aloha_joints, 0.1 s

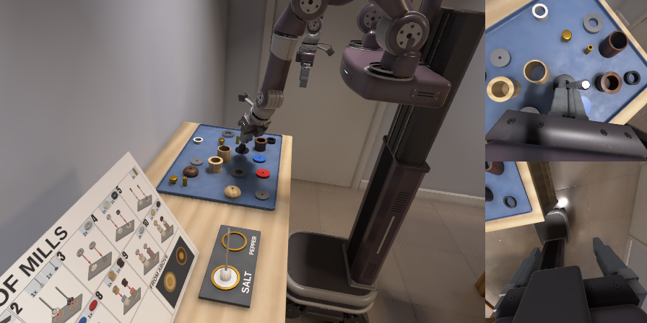R joints 7 12 40 130 -10 -2 3, 266 -213 1064, 0 1 -100, 0 -100 -1, 94. L joints 5 41 61 72 118 27 11, 455 133 928, 34 -37 -87, -74 -67 0, 5. Torso joints 910. Base. Camera 347 1103 1431, 9 -85 -52, -98 -16 8
[0.085, 0.716, 1.056, 1.255, 2.054, 0.464, 0.196, 0.05, 0.120, 0.205, 0.701, 2.265, -0.179, -0.029, 0.058, 1.00, 0.910, 0.000, 0.000, 0.000]

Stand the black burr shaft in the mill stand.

[0.231, 0.614, 1.148, 1.309, 2.092, 0.487, 0.115, 0.00, 0.119, 0.206, 0.699, 2.265, -0.179, -0.028, 0.059, 1.00, 0.910, 0.000, 0.000, 0.000]
